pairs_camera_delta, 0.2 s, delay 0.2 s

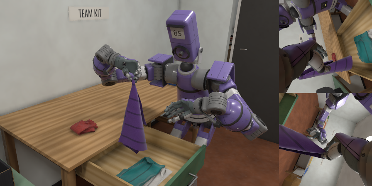R -22 -58 1026, 21 61 -76, 97 -6 22, 0, tips 17 40 125, 21 50 125, 7 45 124, -12 47 122. L 130 106 1038, -86 47 21, -3 35 -94, 37, tips 15 -21 124, 21 -73 125, 4 -73 125, -12 -73 121. Base. Camera 1491, 3 -94 -35

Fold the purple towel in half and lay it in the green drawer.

R: position x=+3 y=-1 z=+6 rotation rx=-1.4 ry=-3.0 rz=-1.4 thumb thumb_x=+2 thumb_y=+35 thumb_z=-19 index index_x=-2 index_y=-21 index_z=-11 middle middle_x=-2 middle_y=-8 middle_z=-4 ring ring_x=+0 ring_y=+0 ring_z=+0 | L: position x=+1 y=+3 z=-3 rotation rx=-0.4 ry=+3.4 rz=+1.1 grip=+1 thumb thumb_x=+0 thumb_y=+0 thumb_z=+0 ring ring_x=+1 ring_y=+1 ring_z=+1 | base forward=+0 left=+0 turn_left=+0.0
